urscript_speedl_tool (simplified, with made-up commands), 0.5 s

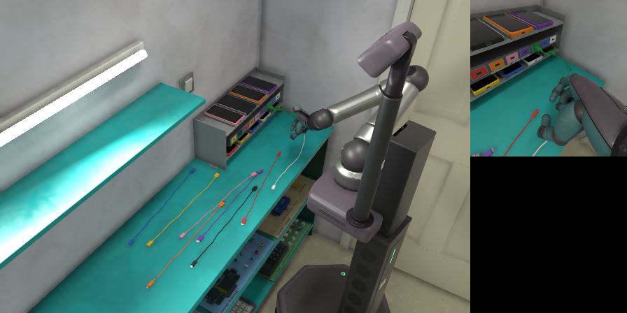R 253 1217 1609, -50 87 6, 13 0 99, 14, tips 17 26 106, 17 68 107, 7 43 75, -10 40 66, -22 39 59. Base. Camera 2165, 1 64 77, 100 -1 0

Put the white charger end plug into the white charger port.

speedl(in_tool([-0.029, 0.095, 0.012, -0.34, -0.02, 0.60]), a=5)
rq_move(217)
set_thumb([0.000, 0.000, 0.000])
set_index([0.000, 0.000, 0.000])
set_middle([0.000, 0.000, 0.000])
set_ring([0.000, 0.000, 0.000])
set_little([0.000, 0.000, 0.000])
set_base([0.000, 0.000, 0.000])
